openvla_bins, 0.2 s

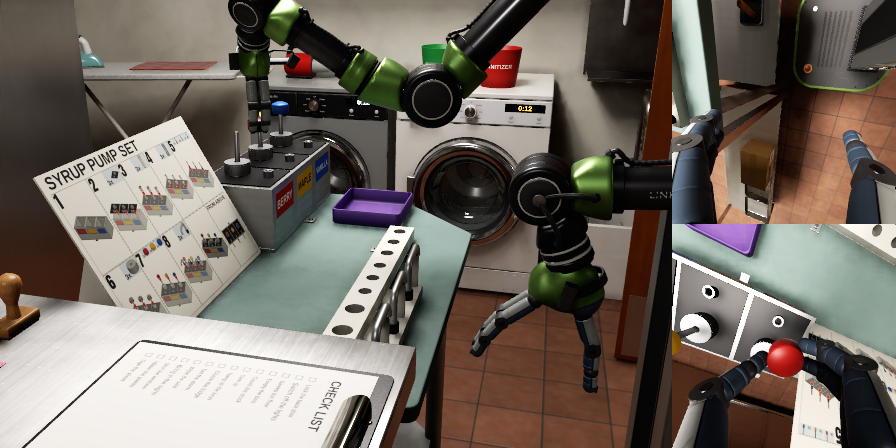R -151 -195 1385, 1 94 34, 22 33 -92, 30, tips 0 -24 145, 12 23 146, -12 23 146. L 258 179 939, -24 89 39, 94 32 -16, 126, tips 0 75 145, 12 -74 147, -12 -74 147. Base. Camera 1340, -1 -94 -34

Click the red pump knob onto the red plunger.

110 124 139 128 128 128 30 128 127 128 128 129 128 128 129 128 128 128 128 128 128 128 255 128 128 128 128 128 128 128 128 128 128 128 128
